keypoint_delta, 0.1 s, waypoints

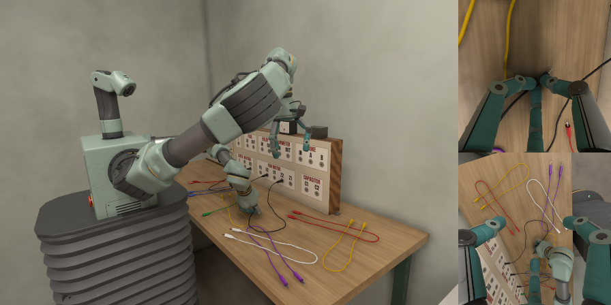R 158 179 735, 6 100 -1, -98 7 18, 95, tips 0 -56 146, 48 28 147, -47 28 147. L 72 498 978, 23 84 50, 35 -55 76, 7, tips 0 19 147, 9 -1 142, -7 -1 142. Base. Camera 1330, -1 24 97, 100 6 0

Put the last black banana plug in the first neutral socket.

R500500501505500498496501499t500500500i500500500m499500500 L501499501495506495500498505t500498500i490502495m511503493 B500500500
